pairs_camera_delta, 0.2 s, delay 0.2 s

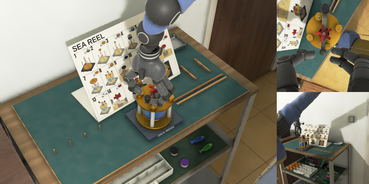R 30 16 1170, -1 69 72, 87 37 -34, 42, tips 0 -33 159, 15 32 160, -15 32 160. Base. Camera 1039, 1 -69 -72

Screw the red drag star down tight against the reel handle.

position x=+0 y=+7 z=+8 grip=-12 thumb thumb_x=+0 thumb_y=+8 thumb_z=-2 index index_x=+0 index_y=-7 index_z=-1 middle middle_x=+0 middle_y=-8 middle_z=-2 | base forward=+0 left=+0 turn_left=+0.0
